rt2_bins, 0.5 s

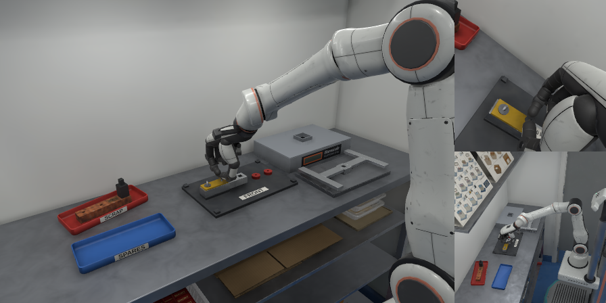R 660 97 59, 4 1 -100, 99 16 4, 0, tips 25 52 154, 26 83 157, 9 63 92, -14 60 82, -31 59 74. Base. Camera -151 450 531, 83 -38 -40, -43 -90 -3

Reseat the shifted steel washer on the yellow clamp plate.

0 128 129 126 128 128 128 255 128 128 128 128 128 128 128 128 128 128 128 128 128 128 128 128 128 128
